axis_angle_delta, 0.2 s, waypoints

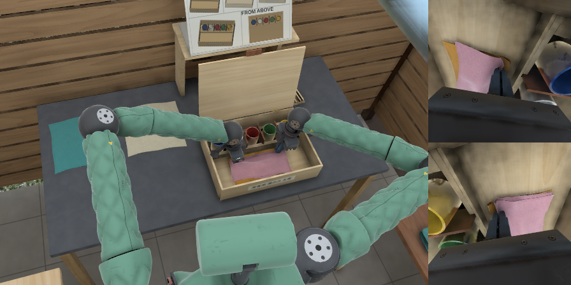R 592 -456 31, 1 21 -98, -100 5 0, 2. L 602 -268 32, -1 -21 -98, 100 -5 0, 2. Base. Camera -148 207 1450, 50 -24 -83, -34 -94 7

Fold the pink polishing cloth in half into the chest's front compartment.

right position: 0.0 -0.1 0.0; gripper: 3.0
left position: 0.0 0.0 0.0; rotation: 0.94 0.34 -0.06 0.1; gripper: 3.0
base: 0.0 0.0 0.0
